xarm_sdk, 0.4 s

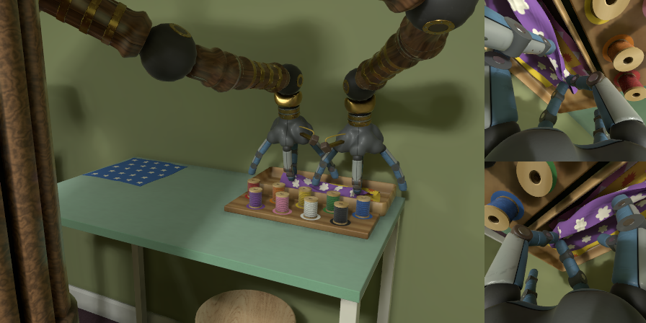R 797 -353 843, 22 0 -97, 96 17 22, 0, tips 0 -31 175, 116 0 177, 0 -13 172, -115 0 177. L 796 -162 847, 23 0 -97, -96 -19 -22, 0, tips 0 16 178, 121 0 174, 1 -4 180, -122 0 175. Base. Camera -404 -599 1232, 86 43 -27, 45 -89 0
right.set_servo_cartesian([796.6, -352.9, 843.4, 167.3, 2.2, 99.4])
right.set_gripper_position(0)
right.move_thumb(0.0, -31.1, 175.0)
right.move_index(115.6, -0.1, 177.3)
right.move_middle(-0.4, -12.9, 171.6)
right.move_ring(-115.3, 0.0, 176.9)
left.set_servo_cartesian([795.6, -162.0, 846.7, -167.2, -2.5, -79.5])
left.set_gripper_position(1)
left.move_thumb(0.0, 15.8, 177.8)
left.move_index(121.4, 0.0, 174.5)
left.move_middle(0.6, -4.0, 179.7)
left.move_ring(-121.8, 0.0, 174.5)
base.move(0.0, 0.0, 0.0)

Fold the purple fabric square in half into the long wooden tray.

right.set_servo_cartesian([795.2, -353.0, 844.3, 167.3, 2.2, 99.4])
right.move_thumb(0.0, -27.0, 173.3)
right.move_index(115.9, 0.0, 176.6)
right.move_middle(0.4, -19.4, 166.8)
left.set_servo_cartesian([793.8, -162.2, 847.9, -167.2, -2.4, -79.5])
left.set_gripper_position(9)
left.move_thumb(0.0, 14.2, 178.4)
left.move_index(141.2, 0.0, 161.3)
left.move_middle(-0.4, -11.0, 179.2)
left.move_ring(-137.6, 0.0, 163.8)
base.move(0.1, 0.0, 0.0)
